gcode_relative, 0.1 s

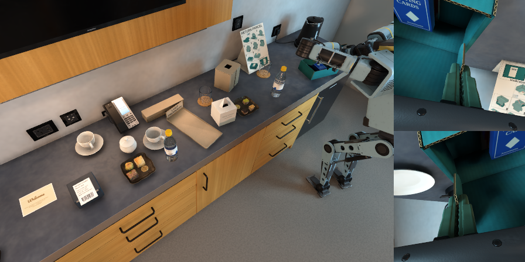R 531 -70 136, 78 -2 -63, 8 100 6, 2. L 527 133 135, 77 1 -64, -5 100 -5, 2. Base. Camera -561 1368 1082, 61 -21 -76, -33 -94 0

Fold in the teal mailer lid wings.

T1 G91 G1 X0.0 Y0.0 Z0.0 A0.0 B0.0 C0.0 S20.9
T2 G91 G1 X0.0 Y0.0 Z0.0 A0.0 B0.0 C0.0 S21.0
